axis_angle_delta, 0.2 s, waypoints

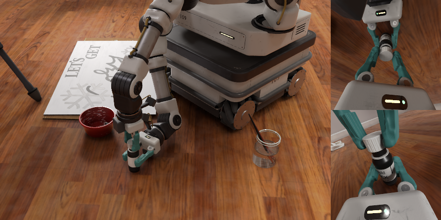R 551 100 47, 96 25 -9, 25 -97 0, 29. L 548 99 109, -1 0 -100, 13 99 0, 27. Camera 990 768 798, -52 -62 -59, -76 65 -1

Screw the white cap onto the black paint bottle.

right position: 0.0 0.0 0.0; rotation: 0.61 -0.65 -0.44 0.1; gripper: 1.9
left position: -0.1 0.0 -0.5; gripper: 1.7
